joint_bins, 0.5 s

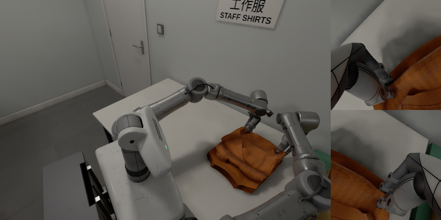R joints 84 30 -67 58 80 -86 43, 781 -120 75, -47 -1 -88, 88 1 -47, 2, tips 16 36 135, 26 54 136, 9 55 136, -11 55 133. L joints 100 27 -101 59 107 -69 53, 770 64 69, -47 -3 -88, -88 -8 47, 2, tips 16 -36 135, 26 -53 135, 9 -55 137, -12 -52 132. Torso joints 587. Base. Camera -3 -257 792, 40 67 -63, 85 -53 -2

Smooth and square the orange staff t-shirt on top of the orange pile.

130 121 128 113 126 134 120 0 128 128 128 128 128 128 128 128 128 128 128 128 126 123 130 115 125 129 122 0 128 128 129 128 128 128 128 129 128 128 128 128 128 128 128 128
